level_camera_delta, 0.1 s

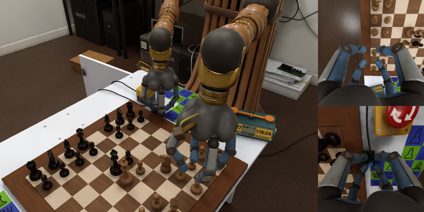R 4 613 815, 0 100 0, 100 0 7, 31, tips 0 -26 179, 25 0 179, 0 25 179, -25 0 179. L 93 479 402, -9 98 -15, -99 -10 -7, 46, tips 0 33 179, 33 0 179, 0 -33 179, -33 0 178. Camera 653, 0 60 80, 100 0 0

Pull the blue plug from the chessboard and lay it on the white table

R500500500500500500498t500502500i498500500m500498500r502500500 L500500500500500500501i500500500m500499499r500500500
